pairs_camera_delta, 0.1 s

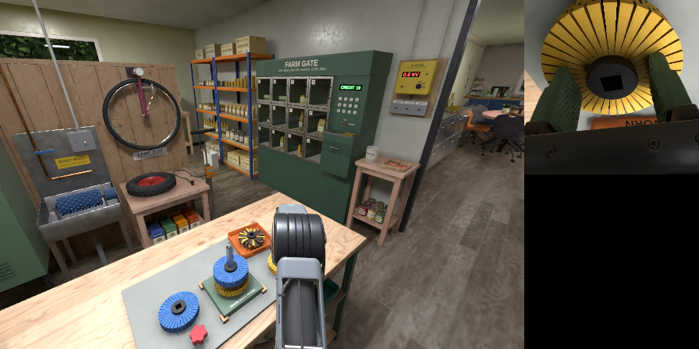R 82 323 836, -1 92 40, -77 25 -58, 62. Base. Camera 691, 0 -91 -40

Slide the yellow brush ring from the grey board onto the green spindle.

position x=+0 y=+0 z=+0 grip=-32 | base forward=+0 left=+0 turn_left=+0.0
